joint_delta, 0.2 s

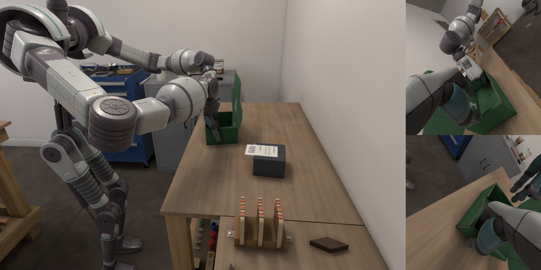R joints 70 42 -76 104 65 -66 -38, 642 -101 36, 29 -31 -90, -1 95 -33, 0, tips 22 45 152, 25 70 153, 9 56 78. L joints 58 46 -54 106 88 -52 -52, 648 69 126, 28 -21 -94, 0 97 -22, 24, tips 21 -27 153, 22 -89 155, 8 -54 97. Torso joints 553. Base. Camera 584 -1106 559, -1 89 -45, 100 -2 -6

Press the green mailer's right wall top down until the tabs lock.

R499500499499498500501500t504522492i503483493m500500499 L511468493474502489497504t500504500i499496500m500500498 B500500500
